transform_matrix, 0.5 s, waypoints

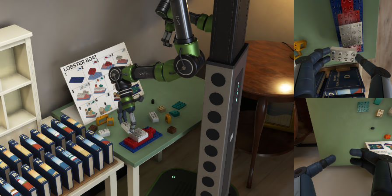R 261 -305 995, 0 0 -100, 26 97 0, 30, tips 0 -24 130, 12 23 131, -12 23 131. L 240 255 835, 2 0 -100, -82 57 -2, 59, tips 0 38 145, 12 -38 147, -12 -38 146. Base. Camera -534 1718 1967, 36 -78 -51, -91 -42 1
right matrix: -0.967 0.256 -0.001 0.261 0.256 0.967 -0.004 -0.305 0.000 -0.004 -1.000 0.995; gripper: 0.030; thumb: 0.000 -0.024 0.130; index: 0.012 0.023 0.131; middle: -0.012 0.023 0.131
left matrix: -0.568 -0.822 0.018 0.240 -0.823 0.569 -0.004 0.255 -0.007 -0.017 -1.000 0.835; gripper: 0.059; thumb: 0.000 0.038 0.145; index: 0.012 -0.038 0.147; middle: -0.012 -0.038 0.146
base: 0.000 0.000 0.000

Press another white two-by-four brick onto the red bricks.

right matrix: -0.967 0.256 -0.002 0.260 0.256 0.967 -0.003 -0.305 0.001 -0.004 -1.000 0.995; thumb: 0.000 -0.024 0.129; middle: -0.012 0.023 0.130
left matrix: -0.336 -0.942 0.021 0.215 -0.942 0.336 -0.005 0.275 -0.003 -0.022 -1.000 0.820; gripper: 0.045; thumb: 0.000 0.030 0.144; index: 0.012 -0.031 0.146; middle: -0.012 -0.031 0.145
